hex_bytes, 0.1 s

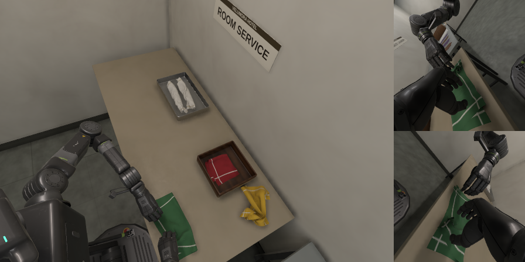R -39 1009 71, 18 97 19, -45 -9 89, 55, tips 15 12 124, 21 82 126, 4 82 126, -13 82 122, -28 85 109. L -131 1008 213, 28 96 0, -43 13 89, 38, tips 15 -21 124, 21 -73 125, 4 -73 125, -13 -74 121, -27 -75 110. Base. Camera 1875, 7 82 56, 100 -8 0

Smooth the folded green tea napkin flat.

80B7F884C7DA89980D5588007B580080083C8018008478008008488018008478018127FA84B83889F7D59B2800800800800800800800800800800800800800800800800800800
